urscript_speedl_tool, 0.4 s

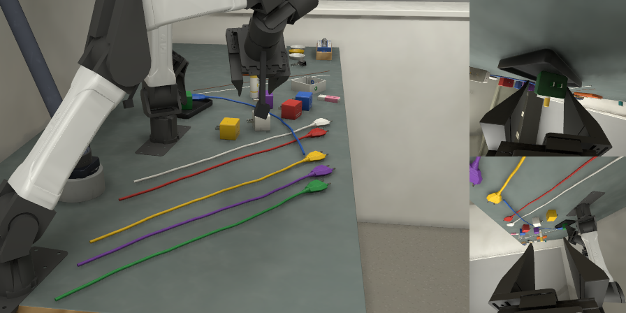R 37 315 1069, -13 64 76, -99 1 -17, 56. L -153 462 1499, 72 63 29, -37 0 93, 66. Camera 1297, 0 39 92, 100 1 0

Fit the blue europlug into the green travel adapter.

speedl(in_tool([0.000, 0.000, 0.000, 0.00, 0.00, 0.00]), a=5) # right
rq_move(64) # right
speedl(in_tool([-0.019, 0.005, -0.085, -0.02, 0.12, 0.01]), a=5) # left
rq_move(30) # left
